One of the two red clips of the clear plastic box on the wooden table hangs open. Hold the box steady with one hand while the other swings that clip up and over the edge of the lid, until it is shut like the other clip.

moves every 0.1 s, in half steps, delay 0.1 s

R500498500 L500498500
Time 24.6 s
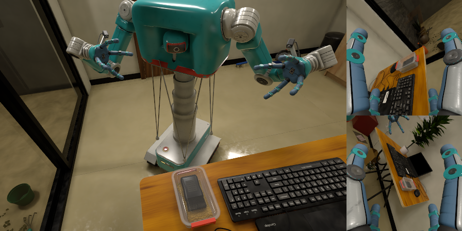C542 R444577419588507454454491412126t500427623i572500623m500572623r428500623e405623496 L574580377409508459458493590126t500573623i573500623m500427623r427500623e610620454

Li502500499r498500499
Li508500496r492500496
Li514500492r486500492
Li520500488r480500488
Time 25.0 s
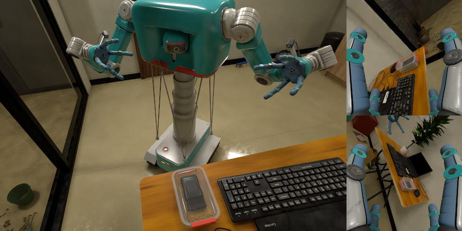C542 R444577419588507454454491412126t500427623i572500623m500572623r428500623e405623496 L574580377409508459458493590126t500573623i575500622m500427623r425500622e610620454

Li515500491r485500491
Li511500492r489500492
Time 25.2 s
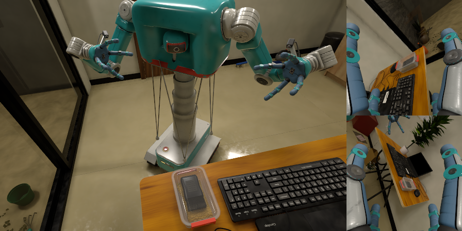C542 R444577419588507454454491412126t500427623i572500623m500572623r428500623e405623496 L574580377409508459458493590126t500573623i585500617m500427623r415500617e610620454

hold
hold
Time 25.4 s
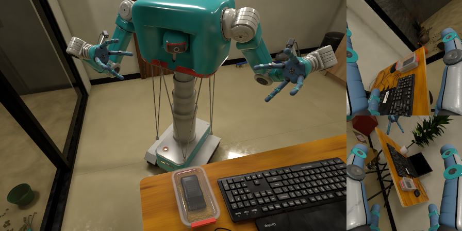C542 R444577419588507454454491412126t500427623i572500623m500572623r428500623e405623496 L574580377409508459458493590126t500573623i593500611m500427623r407500611e610620454

L500498500
L492500492502496500500
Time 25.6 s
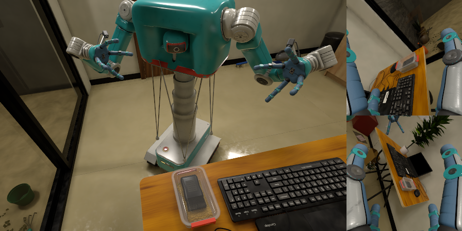C542 R444577419588507454454491412126t500427623i572500623m500572623r428500623e405623496 L574580377409508459458493590126t500573623i595500609m500427623r405500609e610620454

L481504479506492498500
L459510459514484496500
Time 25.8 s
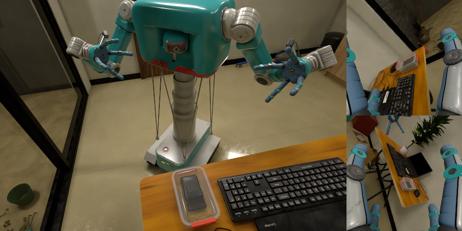C542 R444577419588507454454491412126t500427623i572500623m500572623r428500623e405623496 L573580375410509457456492590126t500573623i596500609m500427623r404500609e610621453

L442514438520476495500
L430516426522472495500
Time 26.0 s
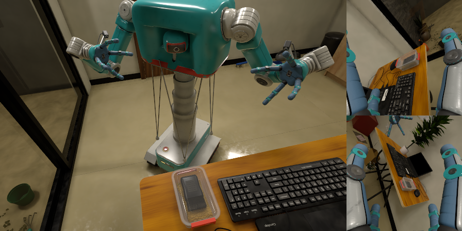C542 R444577419588507454454491412126t500427623i572500623m500572623r428500623e405623496 L570582372412512453452489587126t500573623i596500609m500427623r404500609e610621452

L427518419524470495500e506502432
L434516430524472495500
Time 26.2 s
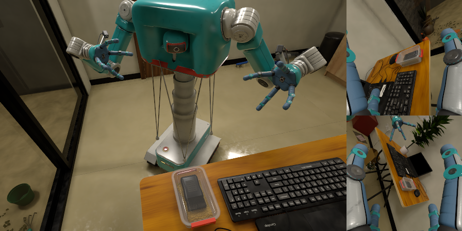C542 R444577419588507454454491412126t500427623i572500623m500572623r428500623e405623496 L562584363418518446443483580126t500573623i596500609m500427623r404500609e612621447

L442514440522474495500e540468435
L448514448520476495500e580424441
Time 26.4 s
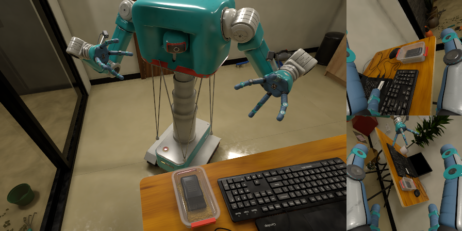C542 R444577419588507454454491412126t500427623i572500623m500572623r428500623e405623496 L555586355424525439435477572126t500573623i596500609m500427623r404500609e612621439

L444518450520476495500e575414418
L436520448522474495500e516456390
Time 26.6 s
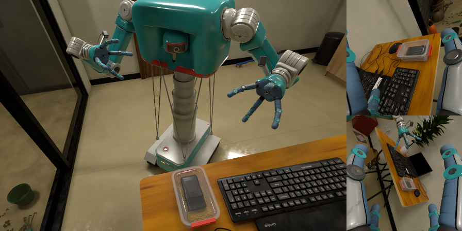C542 R444577420588507454454491412126t500427623i572500623m500572623r428500623e405623496 L548588348432532434426473562126t500573623i596500609m500427623r404500609e623609427

R500498500 L430522442526470493500
L424522435530462493500
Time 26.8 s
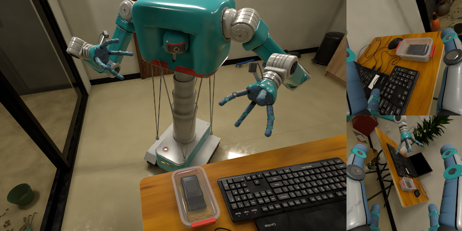C542 R444577419588507454454491412126t500427623i572500623m500572623r428500623e405623496 L543590343438537431422470555126t500573623i596500609m500427623r404500609e623608420

L416526433532458491500
L412526435534456491500
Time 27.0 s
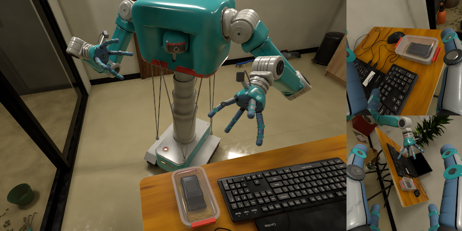C542 R444577419588507454454491412126t500427623i572500623m500572623r428500623e405623496 L535593336448546428415467540126t500573623i596500609m500427623r404500609e614609405

L410524439534456491500
L416522449532460491500e381462396
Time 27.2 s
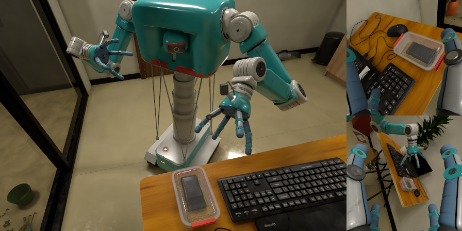C542 R444577419588507454454491412126t500427623i572500623m500572623r428500623e405623496 L525597329462557427408466521126t500573623i596500609m500427623r404500609e600608389

L429518462528468493500e413444417
L453512474520476495500e446448444
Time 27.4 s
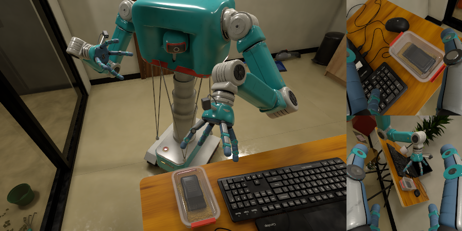C542 R444577419588507454454491412126t500427623i572500623m500572623r428500623e405623496 L516600323475567430405468503126t500573623i596500609m500427623r404500609e587605378

L472506485512486496500e469464467
L488502496506494500500e488482486
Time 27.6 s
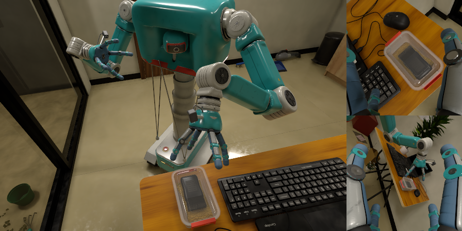C542 R444577419588507454454491412126t500427623i572500623m500572623r428500623e405623496 L510602320485574434405471490126t500573623i596500609m500427623r404500609e579597370

L496498500e498496496
hold
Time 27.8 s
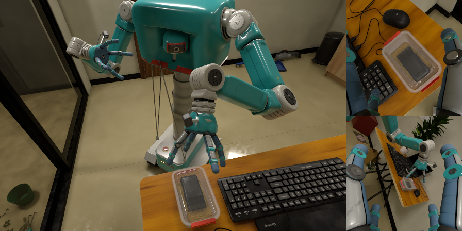C542 R444577419588507454454491412126t500427623i572500623m500572623r428500623e405623496 L509602319486575435405471487126t500573623i596500609m500427623r404500609e579597369

hold
hold
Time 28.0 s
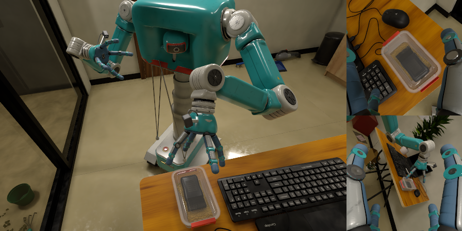C542 R444577419588507454454491412126t500427623i572500623m500572623r428500623e405623496 L509602319486575435405471487126t500573623i596500609m500427623r404500609e578597369

hold
L502496502
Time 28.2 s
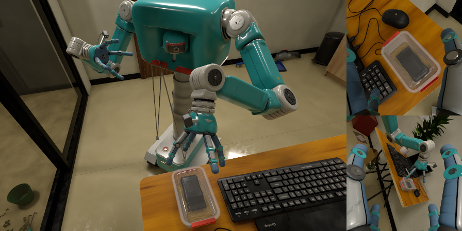C542 R444577419588507454454491412126t500427623i572500623m500572623r428500623e405623496 L509602319485575435405471488126t500573623i596500609m500427623r404500609e578597369

hold
L502496502
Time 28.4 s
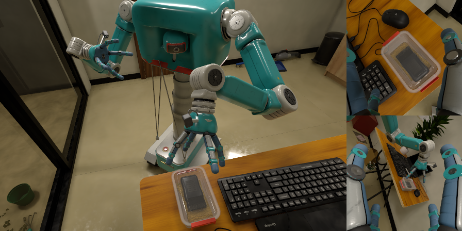C542 R444577419588507454454491412126t500427623i572500623m500572623r428500623e405623496 L509602320485575435405471488126t500573623i596500609m500427623r404500609e579597369

hold
hold
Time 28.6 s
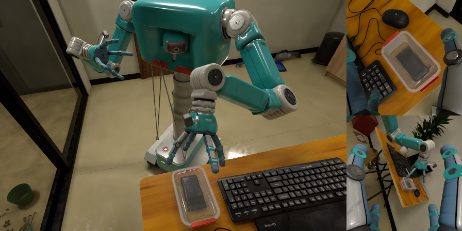C542 R444577419588507454454491412126t500427623i572500623m500572623r428500623e405623496 L509602320485575435405471488126t500573623i596500609m500427623r404500609e579597369

L500500500502500498500
L498506500508500496500e498486492
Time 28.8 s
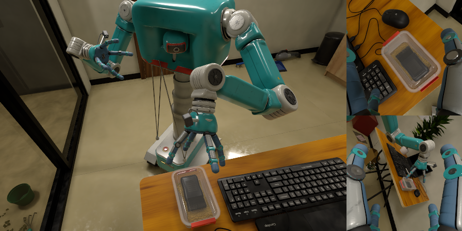C542 R444577419588507454454491412126t500427623i572500623m500572623r428500623e405623496 L509602320485575435405471488126t500573623i596500609m500427623r404500609e579597369

L496516502514500492500e496476486
L494524502520500491500e493470484
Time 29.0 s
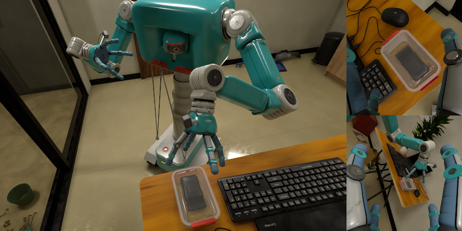C542 R444577419588507454454491412126t500427623i572500623m500572623r428500623e405623496 L509603320487577438405473487126t500573623i596500609m500427623r404500609e578594368

L492532500526498487500e485470481
L492536498529498485500e479470481
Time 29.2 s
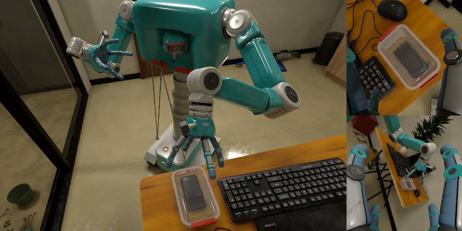C542 R444577419588507454454491412126t500427623i572500623m500572623r428500623e405623496 L508606320489581443404477485126t500573623i596500609m500427623r404500609e578593367

L492542500531500485500e475474483
L492544500530500487500e474476485
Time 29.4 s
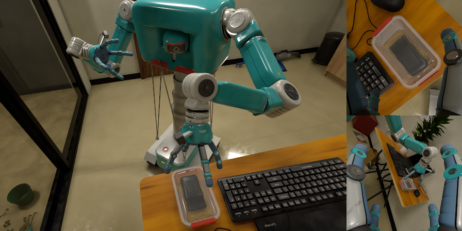C542 R444577419588507454454491412126t500427623i572500623m500572623r428500623e405623496 L507611320496589454403486482126t500573623i596500609m500427623r404500609e574588364

L494548498522498491500e482484489
L496550494512498496500
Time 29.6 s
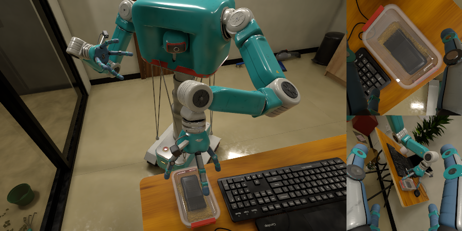C542 R444577419588507454454491412126t500427623i572500623m500572623r428500623e405623496 L506615320499593462402492481126t500573623i596500609m500427623r404500609e572587363

L500544494504500498500
L500538496
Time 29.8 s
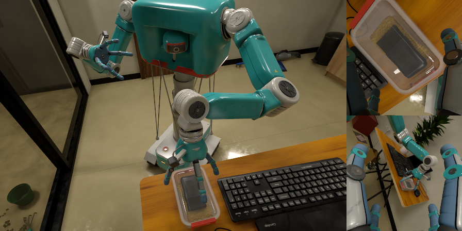C542 R444577419588507454454491412126t500427623i572500623m500572623r428500623e405623496 L506622319502595467402495480126t500573623i596500609m500427623r404500609e571587363

L500526496
L502518496
